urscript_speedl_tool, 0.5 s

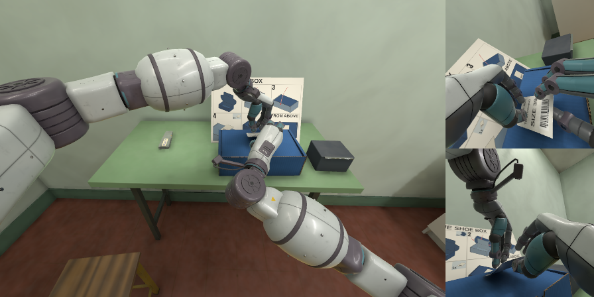R 147 320 510, 19 38 90, 59 -78 21, 23, tips 21 36 153, 30 79 154, 5 79 154. L 136 335 590, 0 100 4, -81 2 -58, 15, tips 22 -40 153, 30 -75 154, 5 -76 154. Base. Head 2 37. Camera 1253, 0 60 80, 100 0 0

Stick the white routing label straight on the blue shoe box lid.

speedl(in_tool([-0.003, -0.006, 0.000, 0.00, 0.00, 0.00]), a=5) # right
rq_move(207) # right
set_thumb([0.000, 0.000, 0.000]) # right
set_index([0.000, 0.000, 0.000]) # right
set_middle([0.000, 0.000, 0.000]) # right
speedl(in_tool([0.008, -0.007, 0.016, 0.00, 0.00, 0.00]), a=5) # left
rq_move(222) # left
set_thumb([0.000, 0.000, 0.000]) # left
set_index([0.000, 0.000, 0.000]) # left
set_middle([0.000, 0.000, 0.000]) # left
set_base([0.000, 0.000, 0.000])
set_head([0.00, 0.00])
